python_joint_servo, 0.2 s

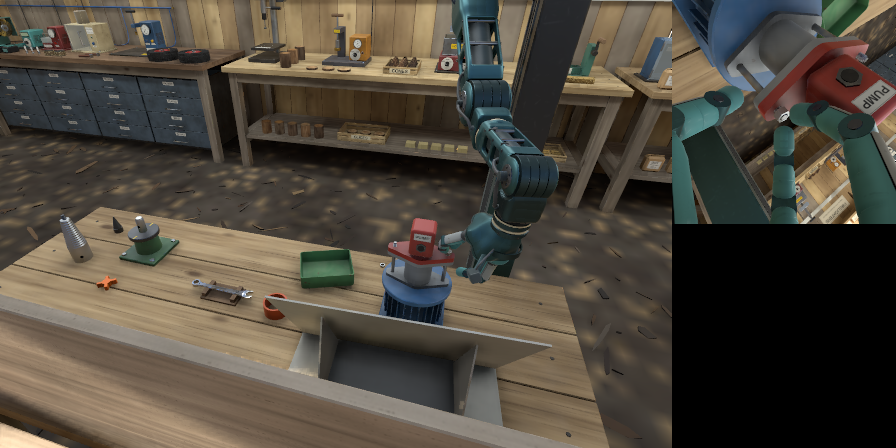R joints -106 43 47 -2 -94 147, 18 426 213, 52 -46 -72, 54 -47 70, 33, tips 0 -46 152, 13 7 152, -12 7 153. Torso joints 834. Base. Camera 50 1076 692, 27 -78 -56, -95 -32 -1
arm.servo_j([-1.854, 0.748, 0.826, -0.038, -1.635, 2.572])
arm.gripper.move(0.033)
arm.move_thumb(0.000, -0.046, 0.152)
arm.move_index(0.013, 0.007, 0.152)
arm.move_middle(-0.012, 0.007, 0.153)
torso.move(0.834)
base.move(0.000, 0.000, 0.000)

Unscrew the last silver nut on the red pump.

arm.servo_j([-1.839, 0.770, 0.754, -0.034, -1.587, 2.647])
arm.gripper.move(0.034)
